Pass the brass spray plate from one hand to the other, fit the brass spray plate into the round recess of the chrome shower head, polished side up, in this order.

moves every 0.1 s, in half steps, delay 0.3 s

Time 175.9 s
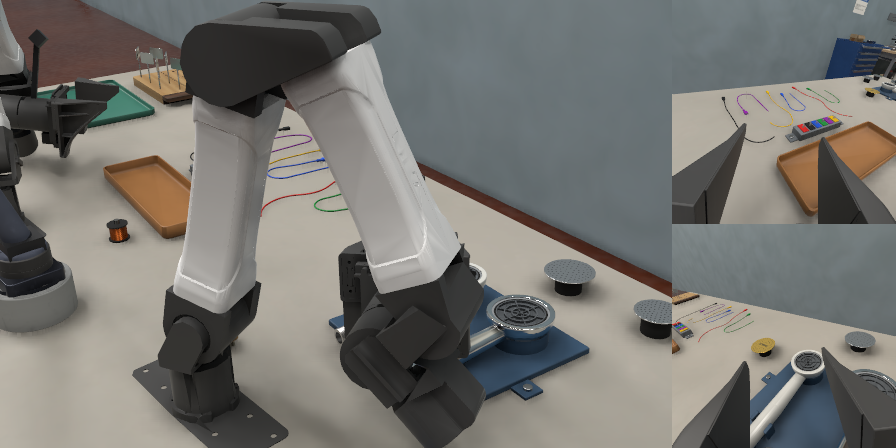C525 R520597442528516595596495472075 L403596587599515498497507400075

hold
R501498502496496493500 L509498490506508502500
R503494505491490481500 L527496473515522505500
R505490510485484468500 L545494453526538510500
R506488514478478456500 L559494434536552513500
R507488517474474446500 L569496425542562515500
R509488519473470444500 L574500422545566516500
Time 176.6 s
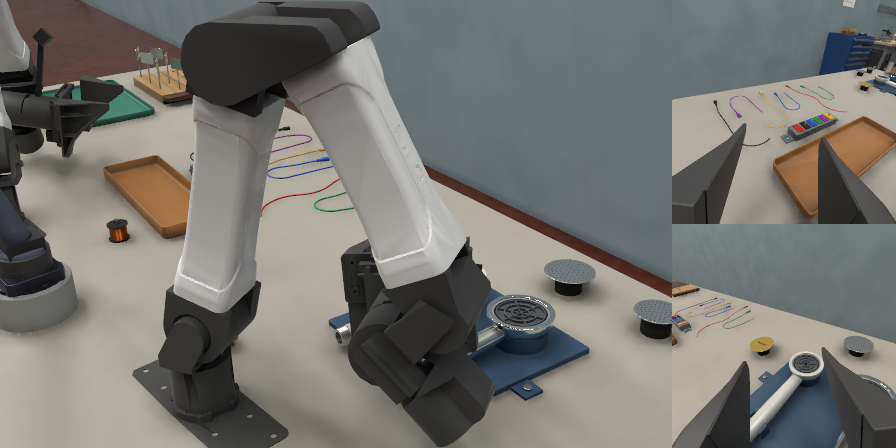C525 R521596443525517595596487477075 L407596584598517490488513402075

R509488519471470443500 L576502421548566514500
R511488518474472442500 L574504420547564512500
R512490516474472442500 L576506421547564510500
R514490515476472441500 L576508421550564507500
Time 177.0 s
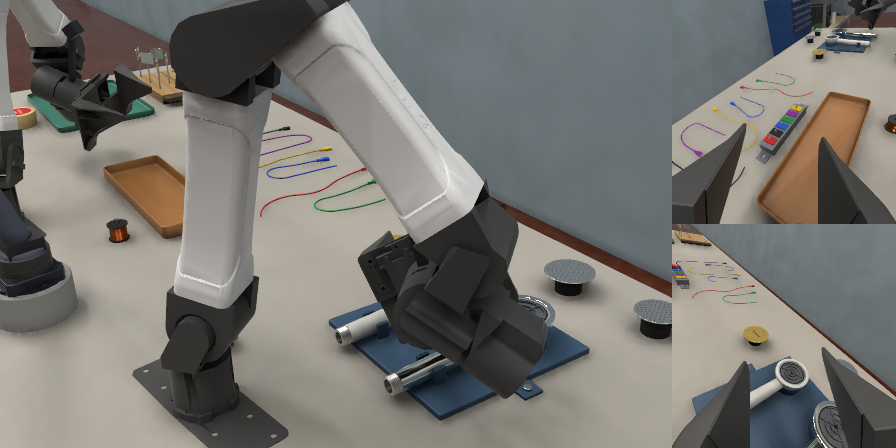C525 R522593446516527595588453498075 L419595570586532460449535421075

R514490517476472441500 L578510421551564505500
R514490517476470441500 L581514420552564501500
R514492517478470441500 L581516420551562499500
R514492517478472441500 L581518418551562497500
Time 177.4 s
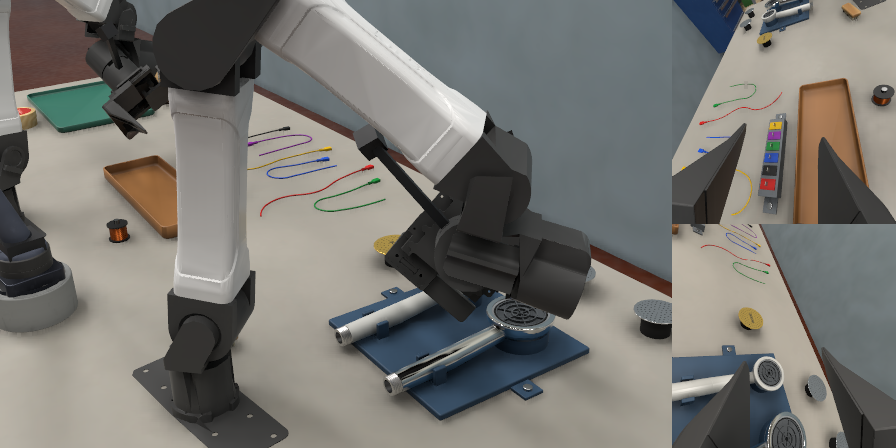C525 R524591449511538592563426523075 L433596554562552442422551464075

R513492519481472440500 L583518418550562492500
R513490519481472440500 L585518419551562490500
R516490517481472438500 L584516421552560486500
R516490517481472438500 L582516422551560482500
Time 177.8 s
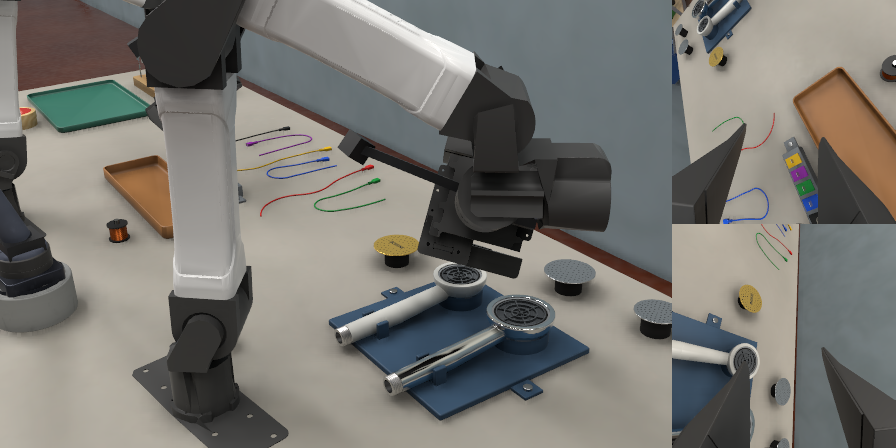C525 R527590452510548587524414544075 L449599539539572442419557516075

R518488518481472438500 L584516421551560478500
R518486518483474438500 L587518420549558475500
R518486516484474437500 L589520420546556472500
R518486518484474437500 L587520420545554470500
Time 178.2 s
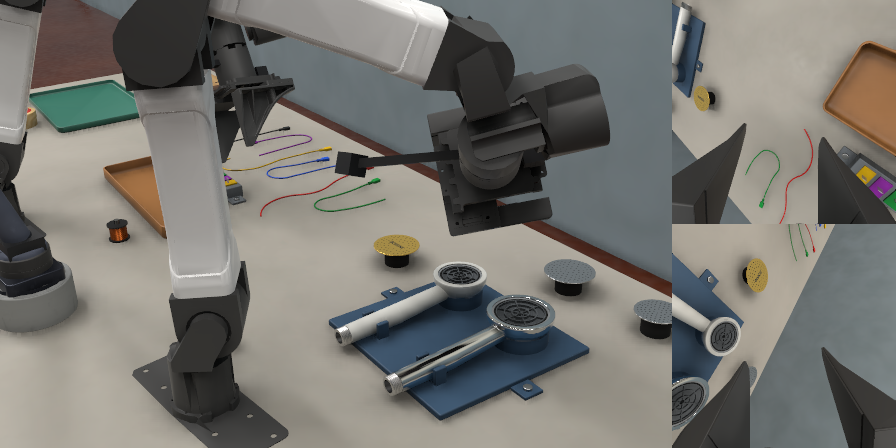C525 R530588456515554583481419556075 L464602524527586456442551563075

R518486518484476437500 L589518420541552467500
R518484518486476435500 L591518421538550463500
R517484520487478438500 L590518425534546464500
R515484519488480442500 L583516431531542466500
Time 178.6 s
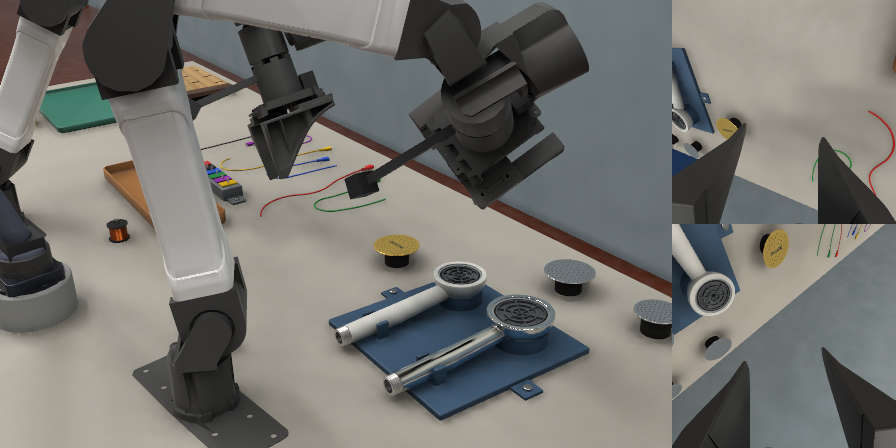C525 R533586459524556580442442558075 L481606508531591472479535591075

R512486516490484451500 L574514441526536470500
R512490514492484458500 L563514450521530473500
R509492511493488467500 L549512461517524478500
R508494509494490473500 L539508468513520483500
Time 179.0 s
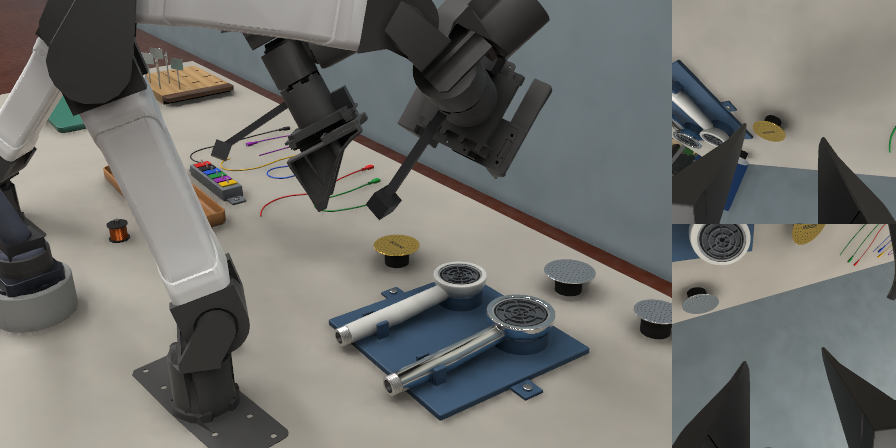C525 R536583463534552579418475551075 L497609494545587480513515598075

R505494506496494480500 L528506477510514488500
R503498503498496487500 L518504482507510492500
R502500501498498491500 L511502491
R500500500
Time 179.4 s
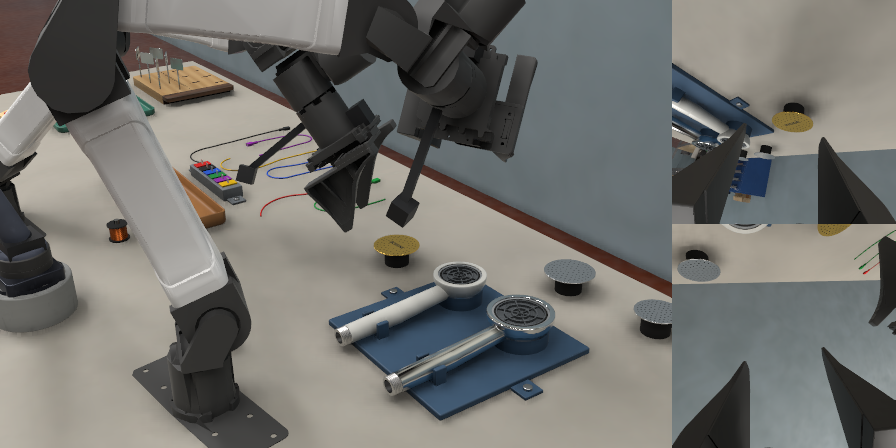C525 R537581465538548579411495545075 L506611487554582481529503596075

hold
hold
L503502503
L518508510501500498500
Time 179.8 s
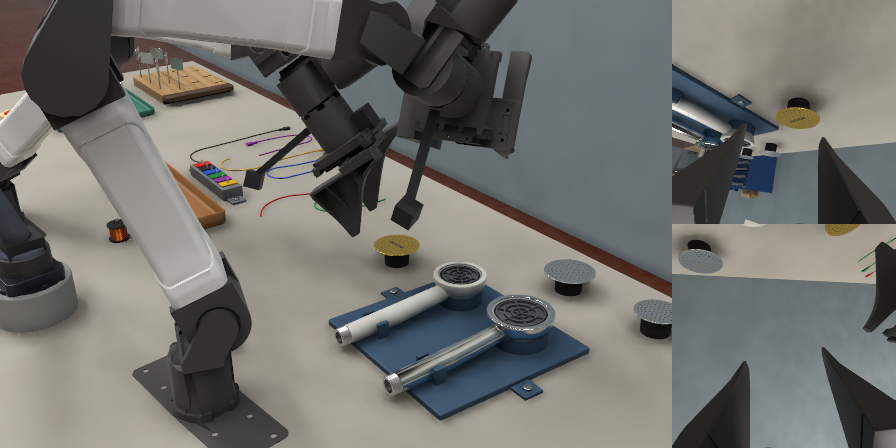C525 R537581465539547579410500544075 L508611485555581481532500595075

L533516514
L542526515499500498500
L538532512
L525528507
L514518502
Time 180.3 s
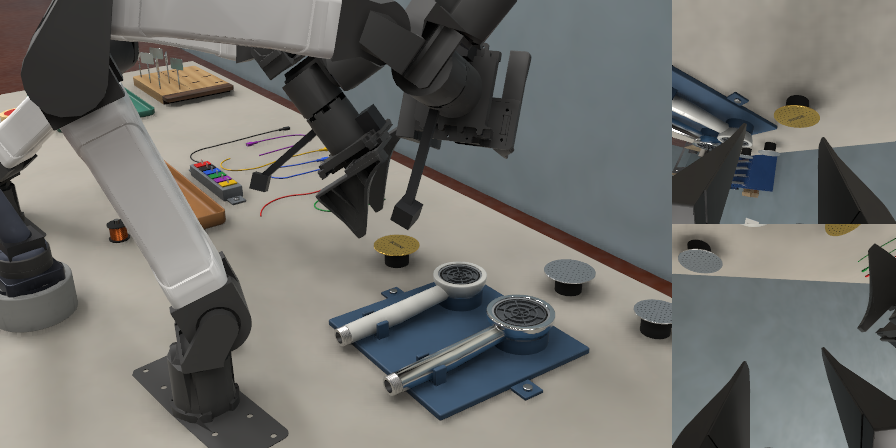C525 R537581465539547579410500544075 L511612486556580481532500595075

hold
L501504502
L500504500500502500500
hold
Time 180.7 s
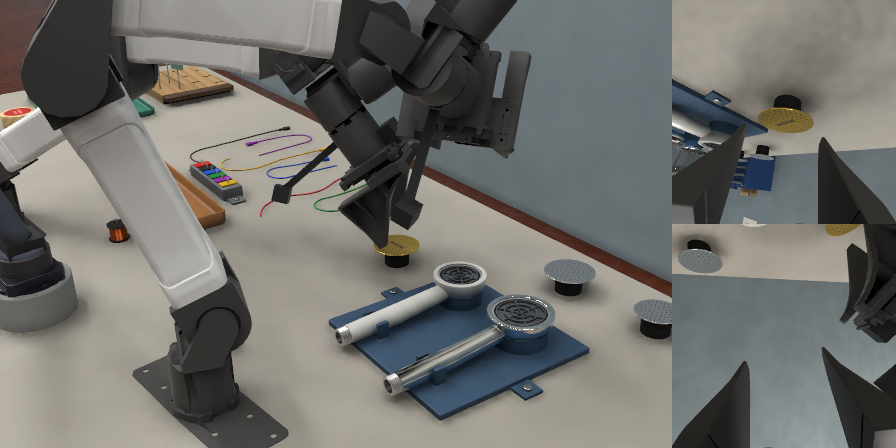C525 R537581465539547579410500544075 L516617488557580481532500595075

hold
L506508500
L511516499
L513522498
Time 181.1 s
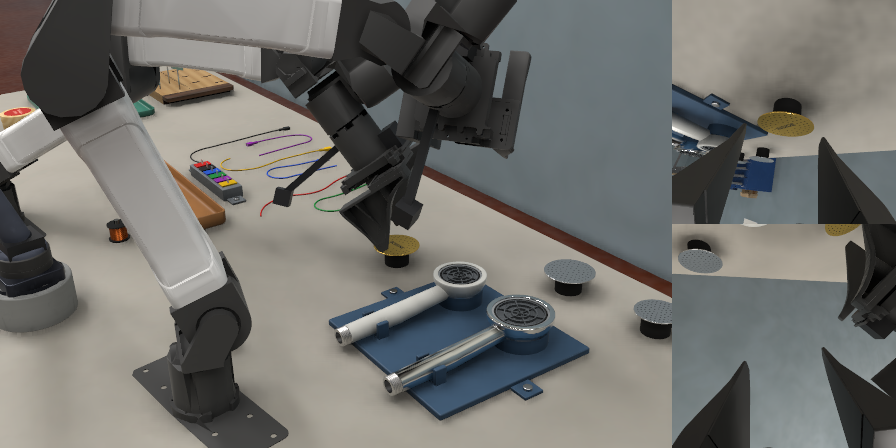C525 R537581465539547579410500544075 L516618488557580480532500595075

L511522499
L506516500
L502508499500500500482
hold
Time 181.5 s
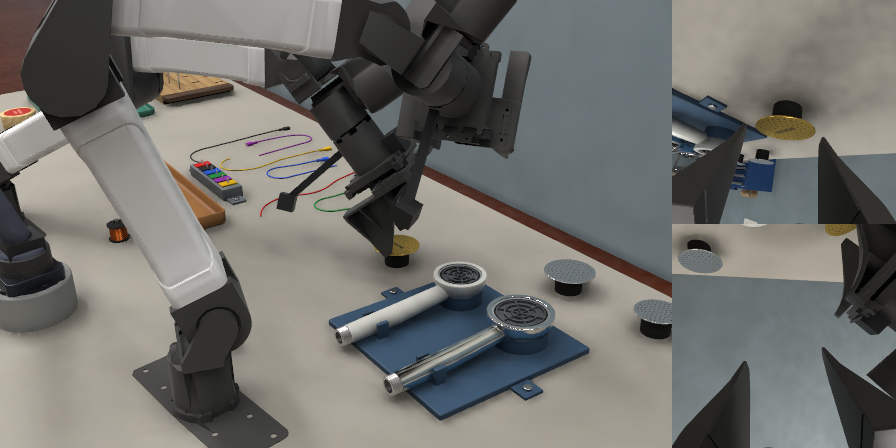C525 R537581465539547579410500544075 L518620488557580480532500595075

hold
hold
hold
hold
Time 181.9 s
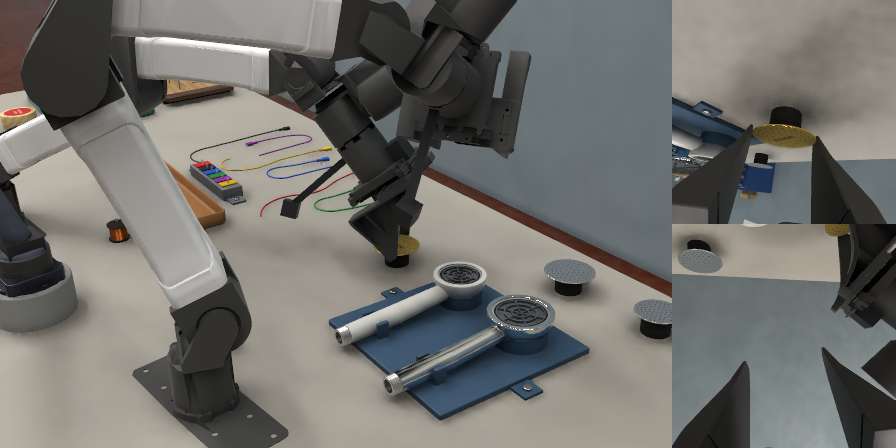C525 R537581465539547579410500544075 L519622487557580481532500595059

L491480503
L482456505496500499500
L487434500482494497500
L506428495466486494500
L527442494450478491500
R499498502 L542458494440474490500
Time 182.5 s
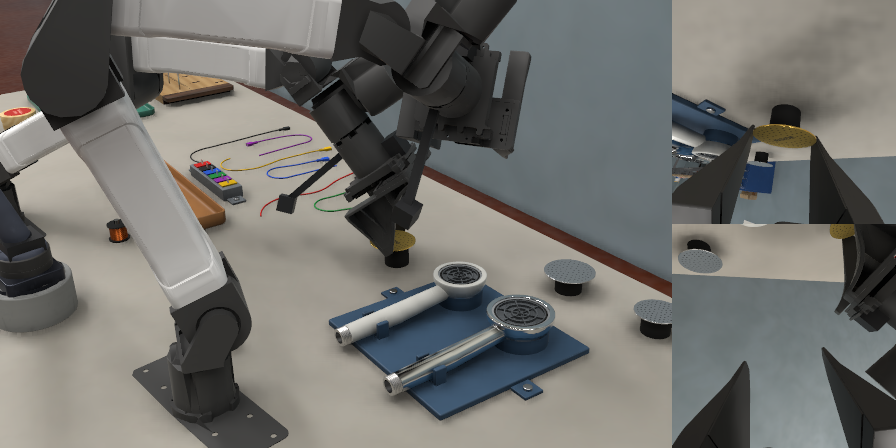C525 R537581465539547579410500544075 L517619488557580480532501595059

R493498508507496498500 L548464494436474491500
R484496518513492498500 L547460495434478491500
R473496534520484496500 L539456501431480492500
R466494542527482494500 L531450507430484496500
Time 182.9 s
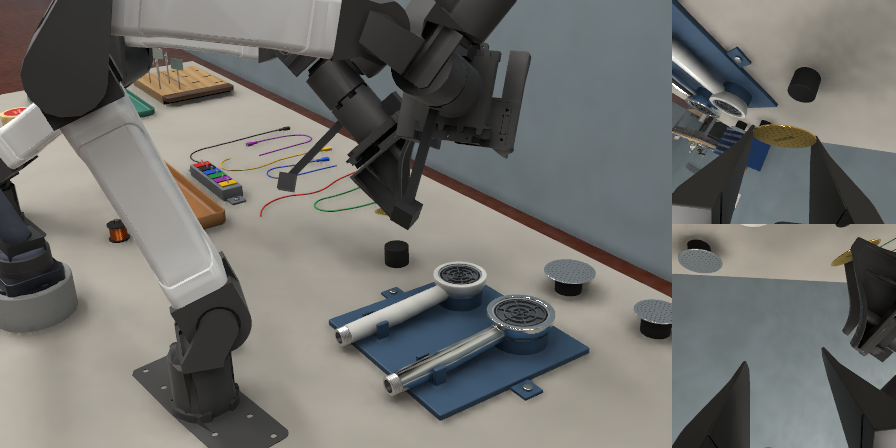C525 R537581465539547579410500544075 L520608487563570466520527594059

R461494545530480492500 L522446517432490498500
R457492546531478493500 L514440523430494498500
R457494546531478493500 L502438530429498500500
R455496545531478495500 L489434536430504502500
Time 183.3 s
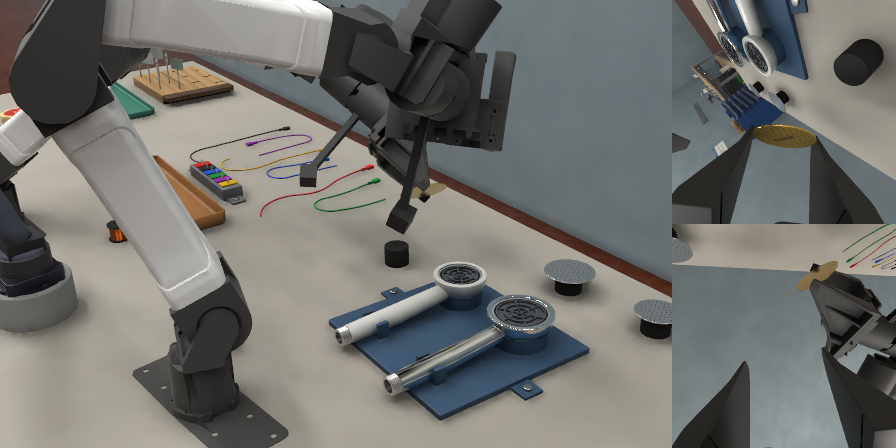C525 R533580470533536587407498536075 L528601487571548449510565575059

R458496544529478494500 L468432545432512505500
R456494543530476492500 L448432553433518509500
R456494543531478493500 L436440554443522510500
R456494541531478495500 L435448549453522509500
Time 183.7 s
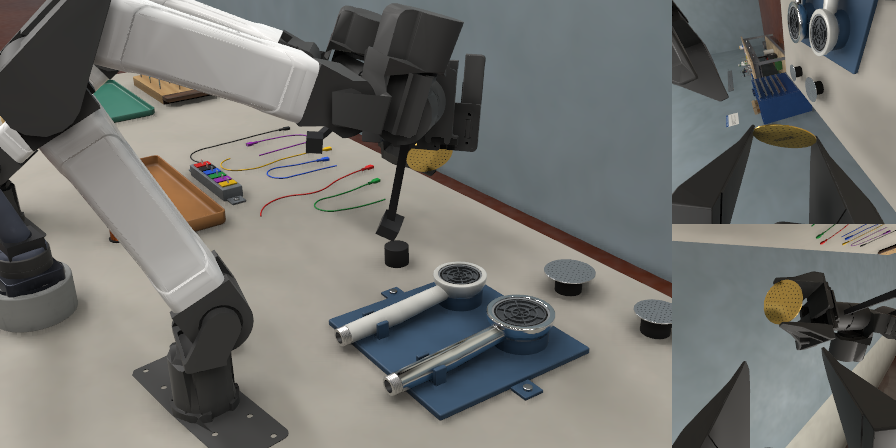C525 R526580479522516596403497523075 L529590492572522434507592539059

R460496536525482495500 L446460540465518506500
R467496528518484495500 L461472526475514505500
R478498516511490497500 L477484514487508502500
L490490505
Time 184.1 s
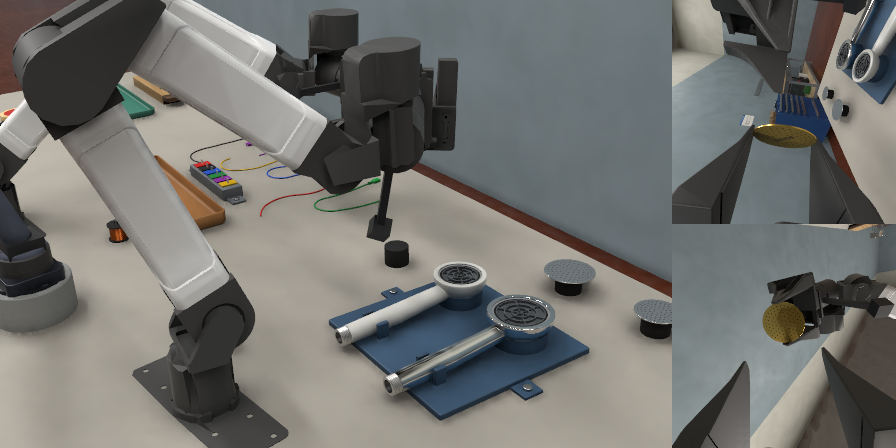C525 R518579487508496600400498508075 L519579502563499422503600501059

hold
hold
R500498527
R500496556502502501500
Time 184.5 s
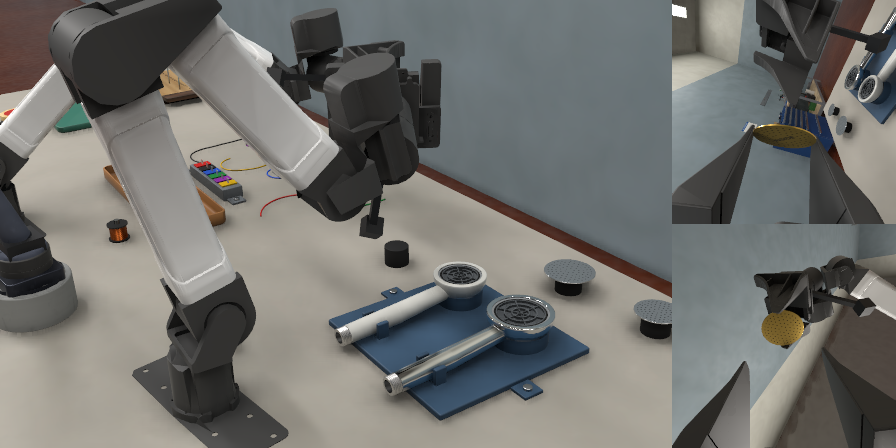C525 R513578491501487599400500501075 L515576506558492419500599489059

R501494573
R499496573
R498498549
hold
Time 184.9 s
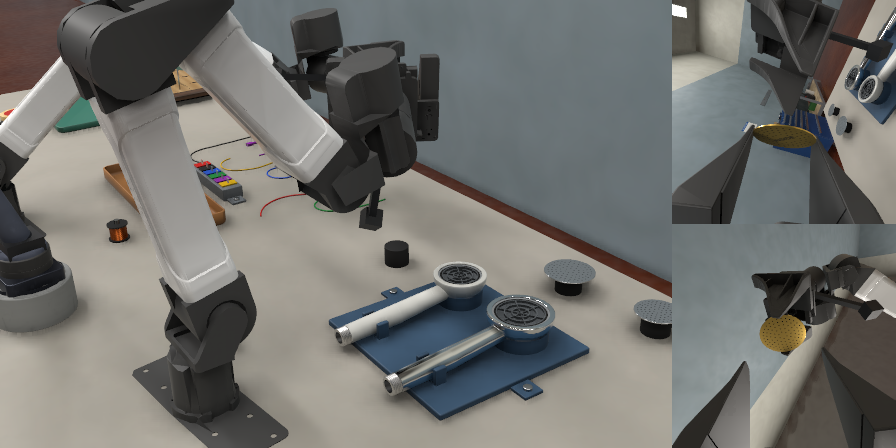C525 R514577498501486599400500501075 L515576506558492419500599489059

hold
hold
R502502507
R502502513498500499500
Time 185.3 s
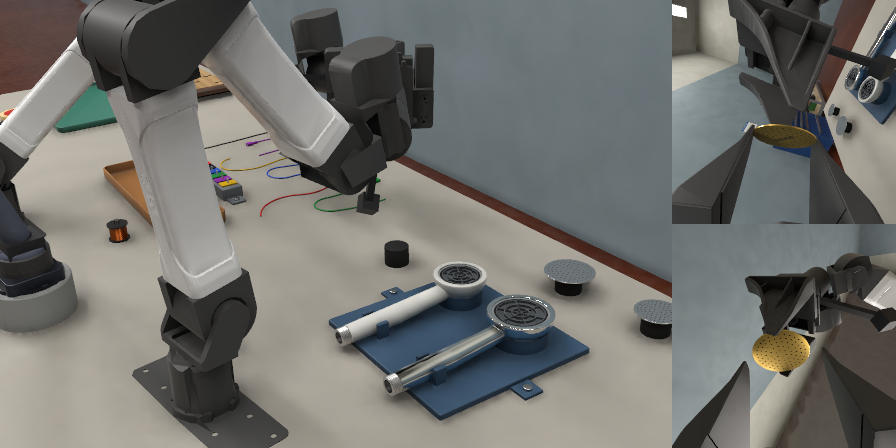C525 R513577506501486599400500501075 L515576506558492419500599489059

R504502516
R502502515
R501500511
hold
hold
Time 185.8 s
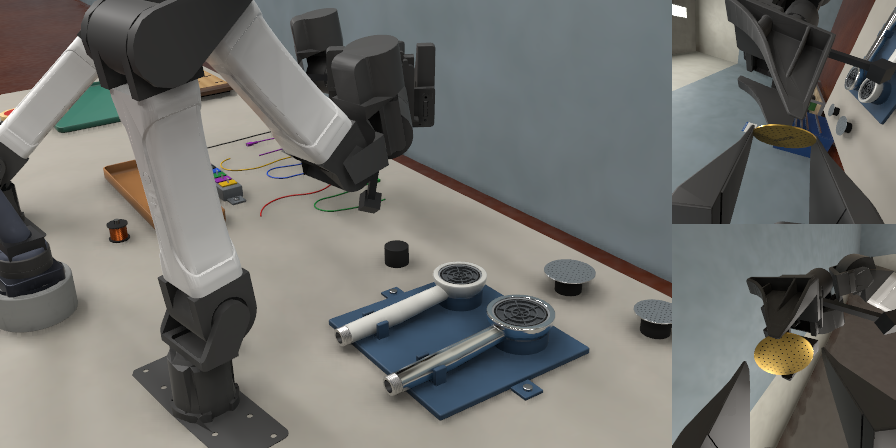C525 R514577507501487599400500501075 L515576506558492419500599489059

hold
R502502501500502500482
hold
hold
hold
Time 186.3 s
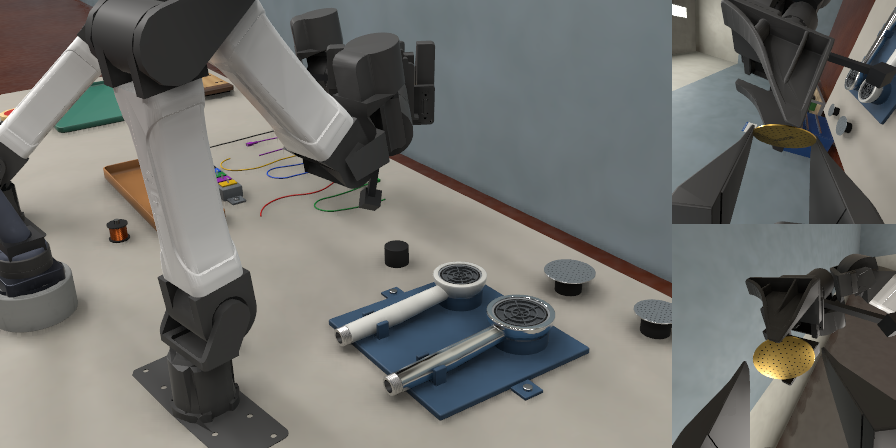C525 R514577509501487599400501501075 L515576506558492419500599489059

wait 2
L498496499500500500516
hold
L498498499
hold
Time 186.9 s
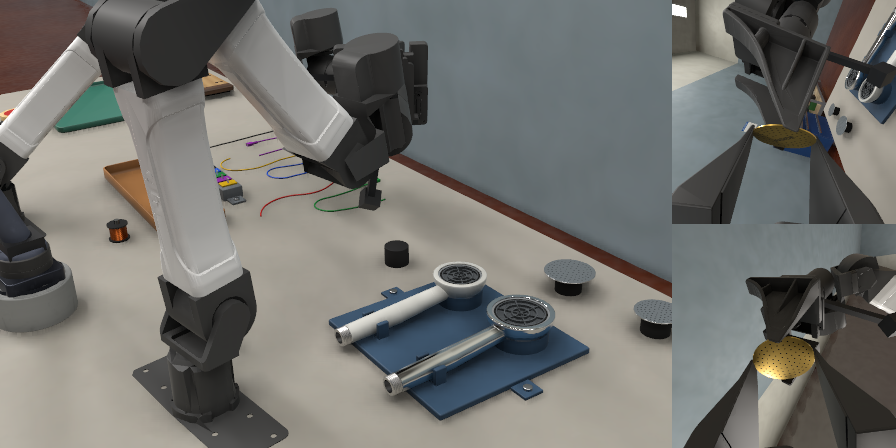C525 R514577509501486599400500502059 L515576506558492419500599489059

L498498512
L499500539
R507504492494504505500 L490504555509500498500
R515508477486512511500 L473512561528500498500
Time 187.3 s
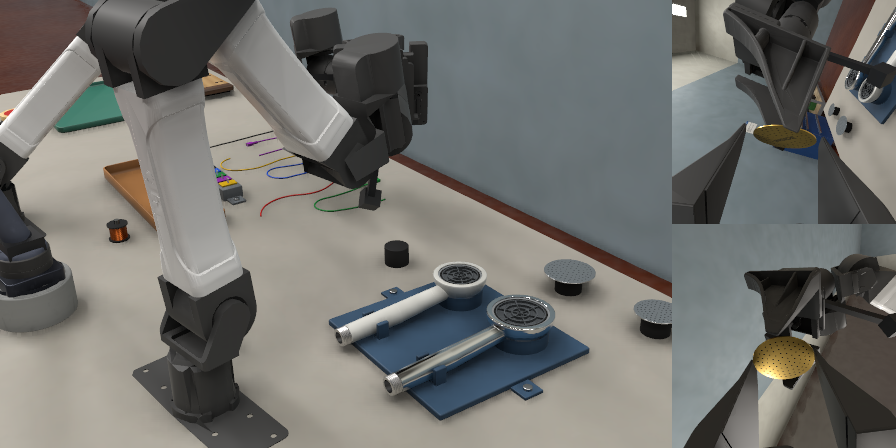C525 R514577509501486599400500502059 L515576506558492419499599489075

R525514459476520518500 L455516551545498497500
R534518443468528524500 L443516535557498496500
R538524430462534528500 L436518525563496498500
R540524422459538532500 L430520517565498499500
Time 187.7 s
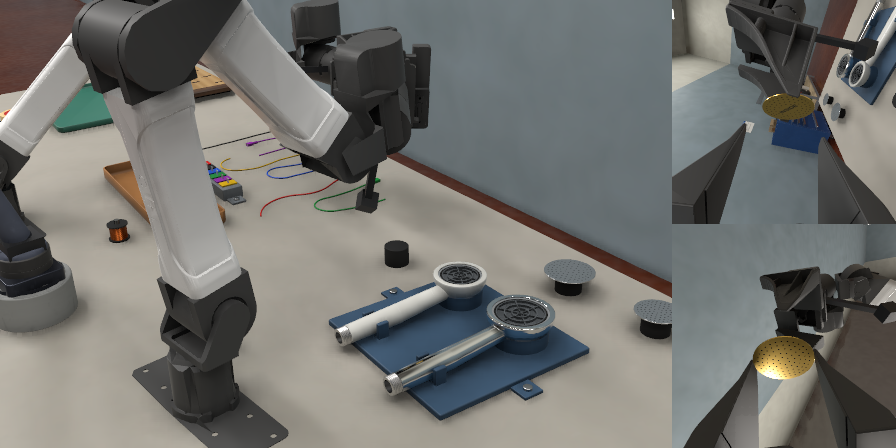C525 R515578506506492600400496506059 L512577516558500419501600501075

R539524420459538532500 L428520516565498499500
R537522419459536532500 L428520516566498497500
R537520419459536532500 L432518517566498497500
R539520420459536532500 L435518516566498497500
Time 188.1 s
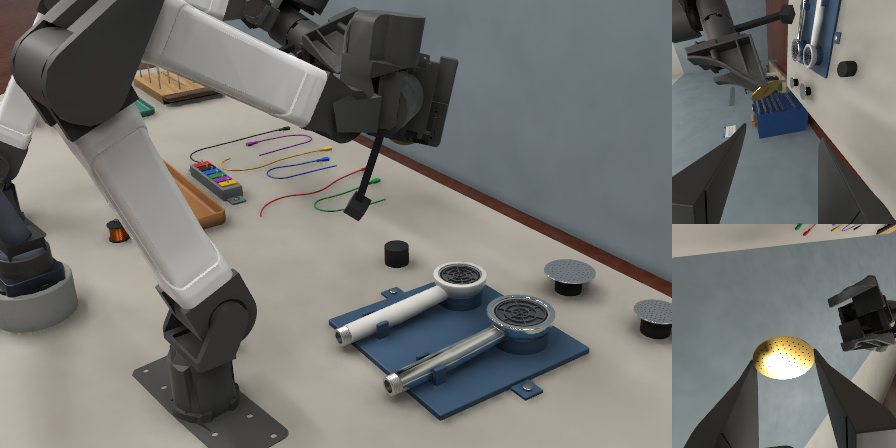C525 R522582493527520594407481531059 L500581521560531426503591540075

R539522420459536532500 L435518516566496497500
R539524420459536532500 L434518518563496498500
R539526418459536532500 L432516517565496499500
R538530415459536532500 L432514517566498497500
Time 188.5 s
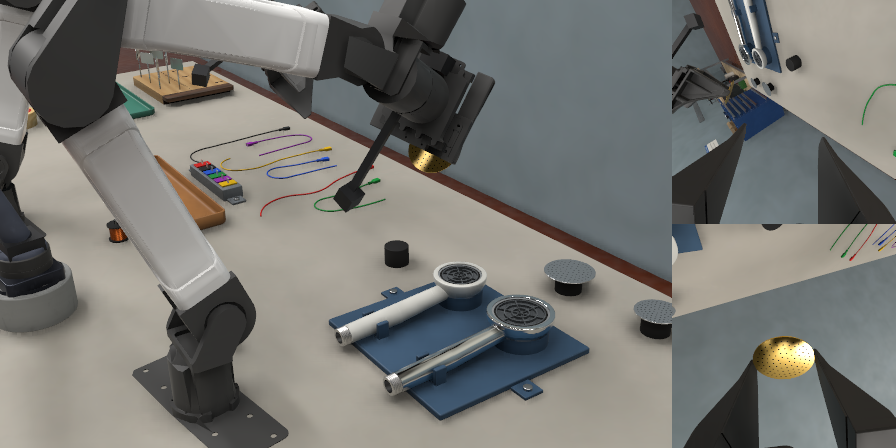C525 R529587477540551576423474558059 L487584524563557447505566575075

R539538412459536533500 L434512518561498498500
R541546406457536533500 L442512514555498498500
R540552403459536532500 L455510511544498499500
R539554405462534530500 L466506509534498500500
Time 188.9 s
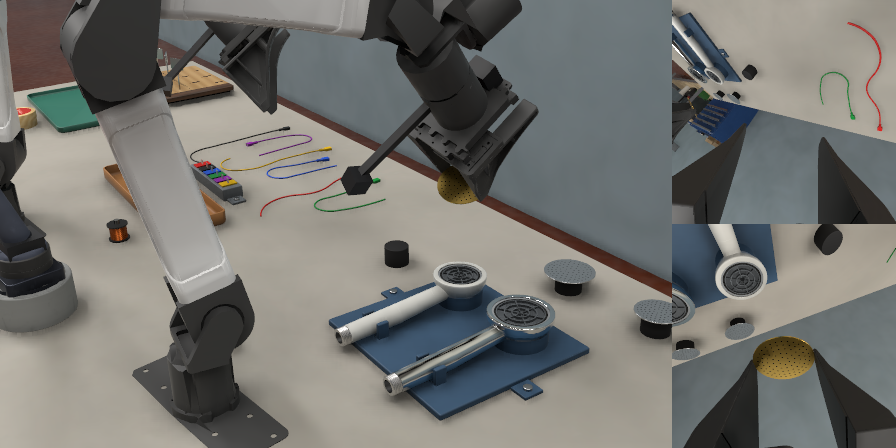C525 R536592462541577549445478581059 L475587528566571476504529596075

R534550421467528526500 L479502506521498498500
R527540437475522520500
R518528455483516514500
R511518470489510509500
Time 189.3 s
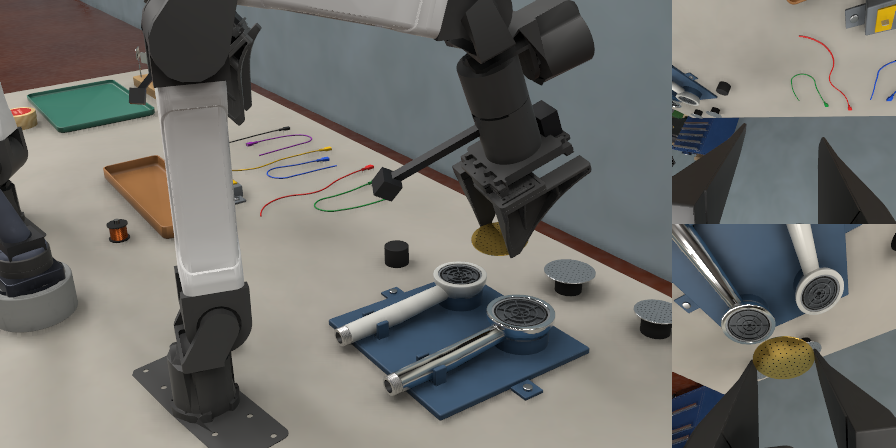C525 R543602444531593519468492594059 L467588530567574496503502600075

R505510483493506504500
hold
R501500498499502502500
hold
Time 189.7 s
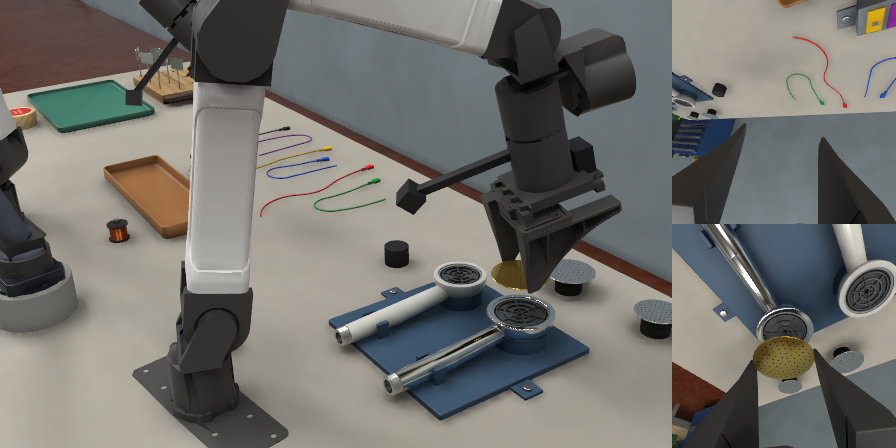C525 R546607436524597506477500597059 L466589530567574498502500600075

R500500500
R499506502498500508500
R499518504494500519500
R500530508491500529500
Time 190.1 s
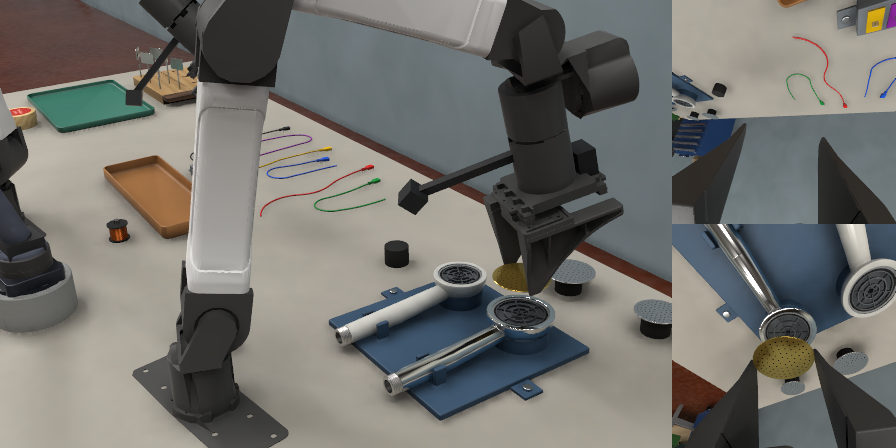C525 R547607435523597505478500598059 L466589530567574498502500600075

R498540512490500534500
R498540512491500531500
R500530508
R501518504
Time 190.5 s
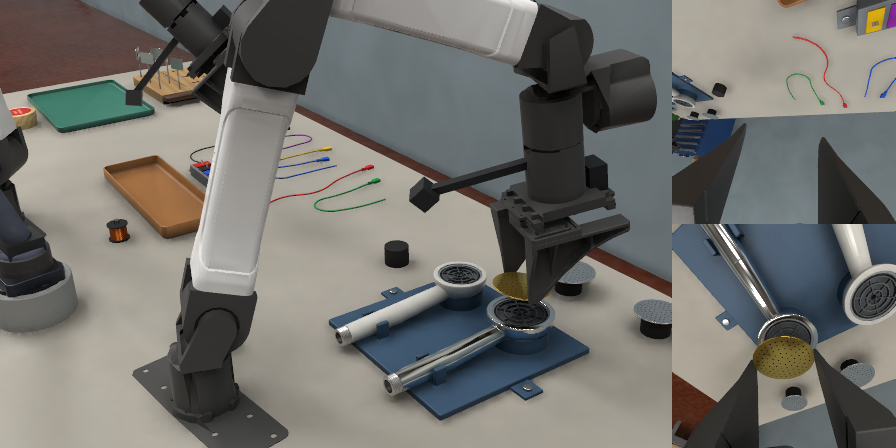C525 R547611436510599501478501598059 L466589530567574498502500600075

hold
hold
hold
R499504498499496502500
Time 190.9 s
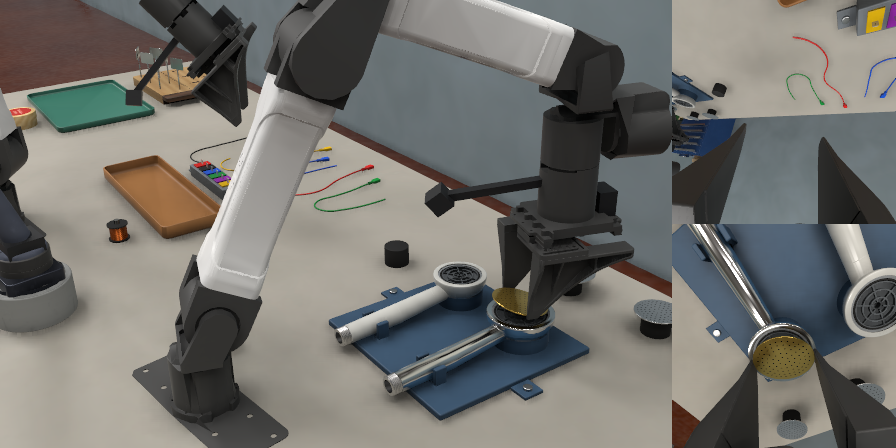C525 R547616438500600499478501597059 L466589530567574498502500600075

R499506496499492502500
R501506496
R501504496498496499500
R502502499
R504502499
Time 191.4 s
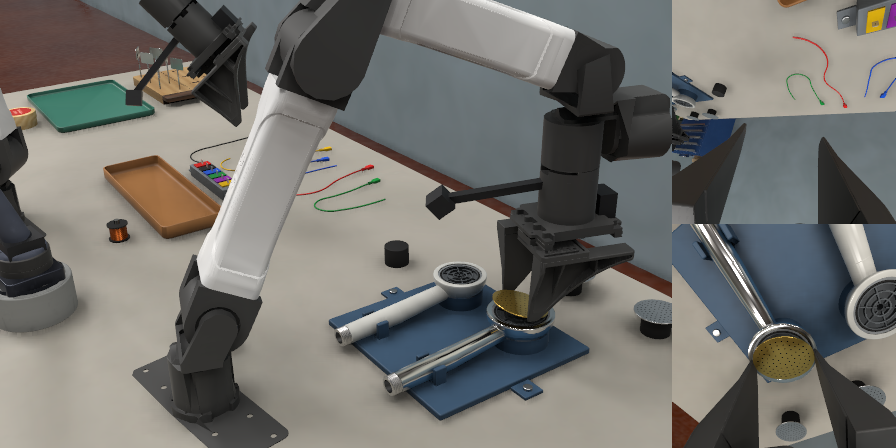C525 R547617438499600499476501597059 L466589530567574498502500600075

R504502501
hold
hold
R502500501500502500500
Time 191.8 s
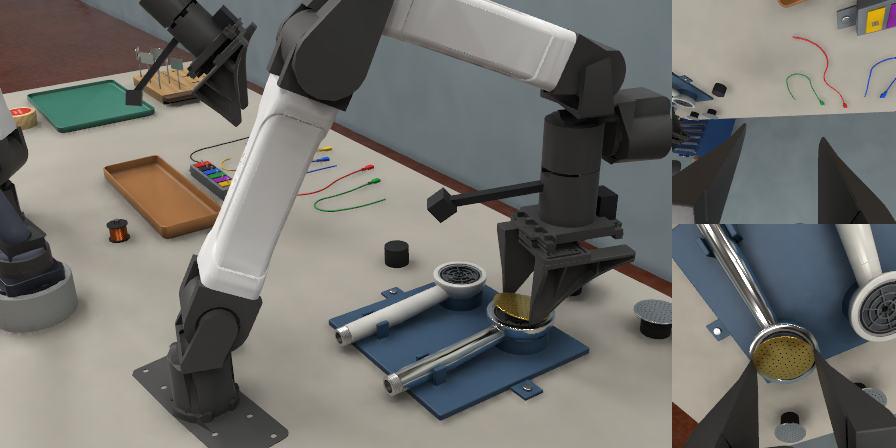C525 R547617437499600498474502597059 L466589530567574498502500600075

R504502501500504500500
hold
hold
hold
R502500501501500498510
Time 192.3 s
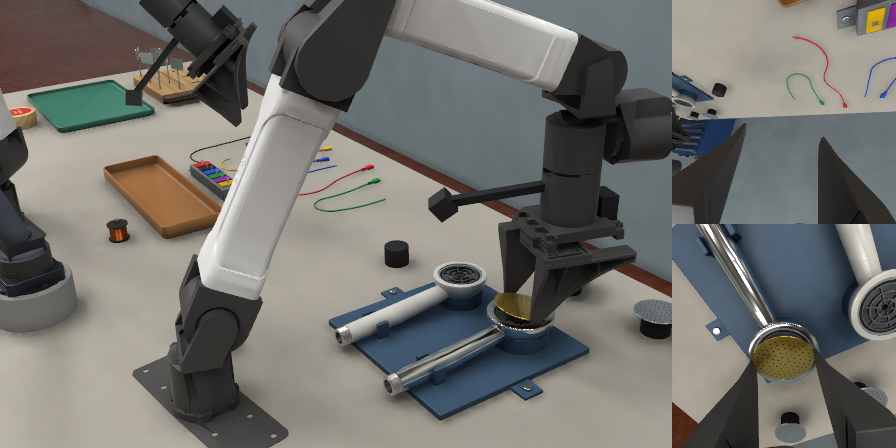C525 R547617437499600498475502597059 L466589530567574498502500600075

hold
hold
hold
hold
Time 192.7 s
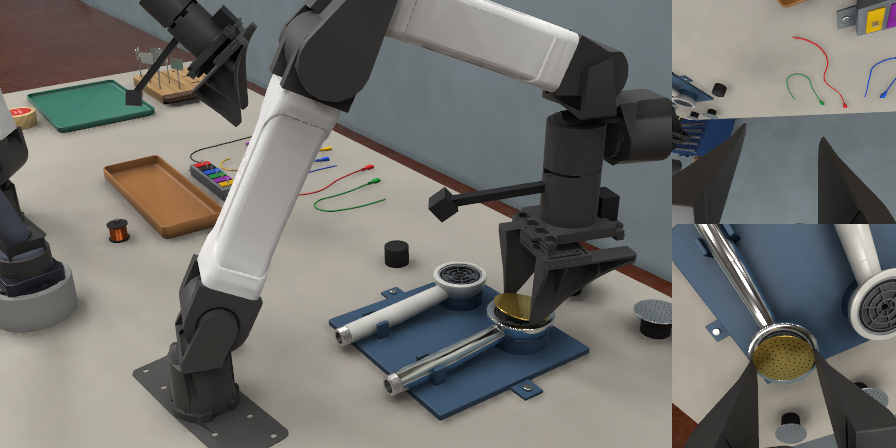C525 R547617437499600498476502597061 L466589530567574498502500600075

hold
R502480501
R502458501501500496506
R501436498505500485500
R499426496509500469500
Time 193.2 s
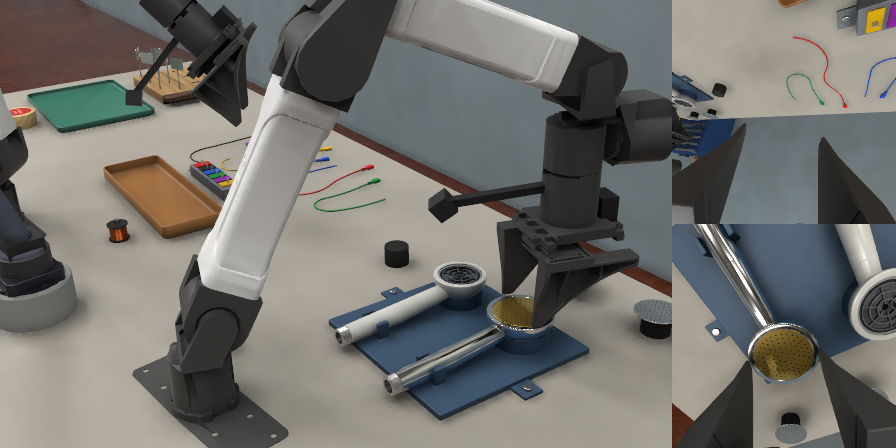C525 R547617437499600498476502597069 L466589530567574498502500600075

R501426498513500456500
R502434501515500450500
R502448501514500454500
R501462502513500464500
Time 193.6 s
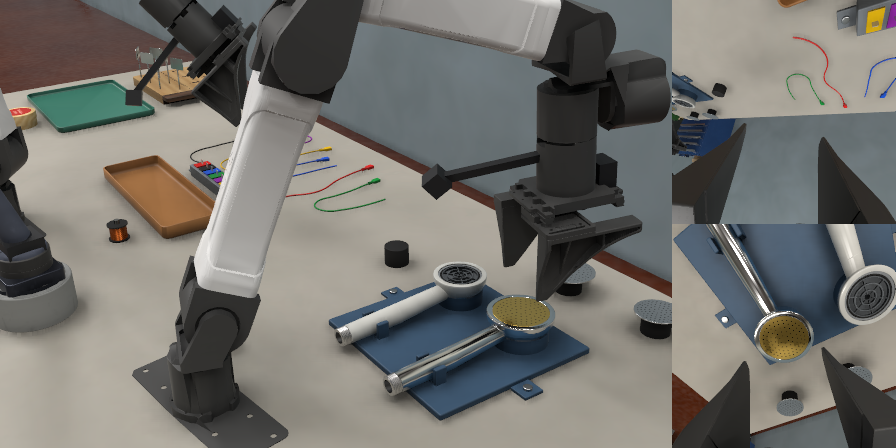C525 R547607437509600501476501597075 L466589530567574498502500600075

R501478502508500480500
R499490502503500490500
hold
hold
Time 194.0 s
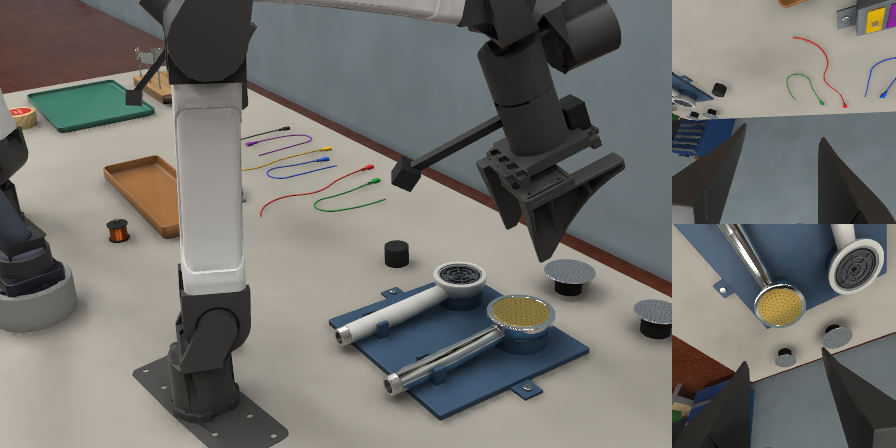C525 R548597437537592509476500597075 L466589530567574498502500600075

hold
hold
hold
hold
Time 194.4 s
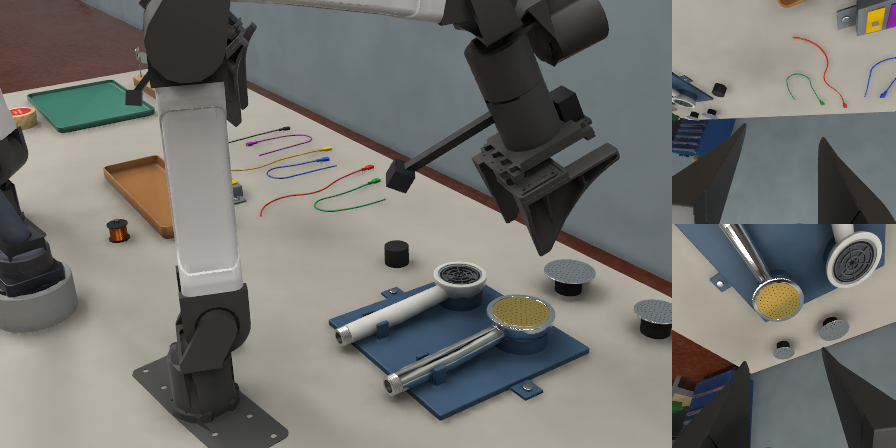C525 R548595437541591510476500597075 L466589530567574498502500600075

hold
hold
hold
hold
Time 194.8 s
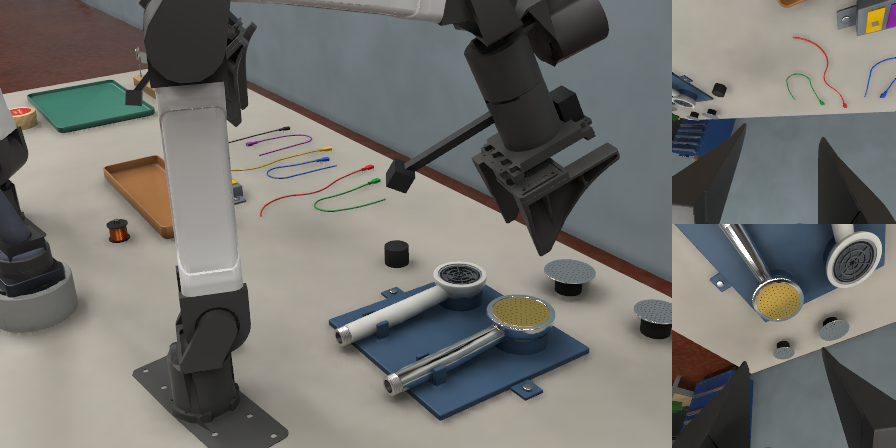C525 R548595437541591510476500597075 L466589530567574498502500600075

hold
hold
hold
hold
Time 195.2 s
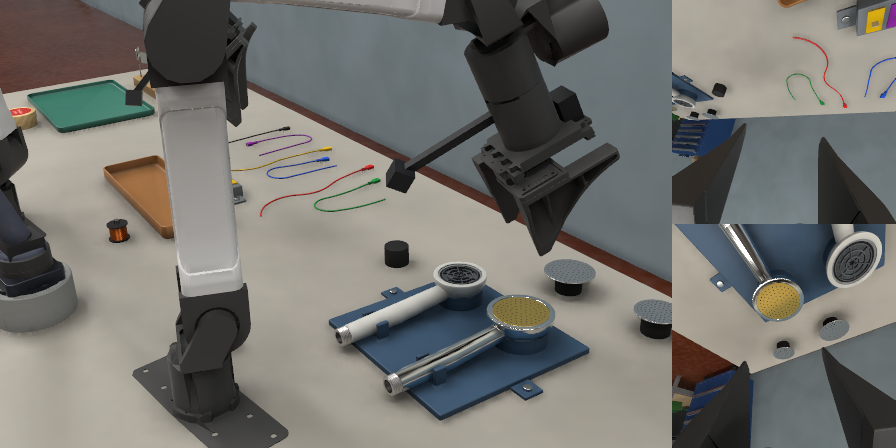C525 R548595437541591510476500597075 L466589530567574498502500600075

done
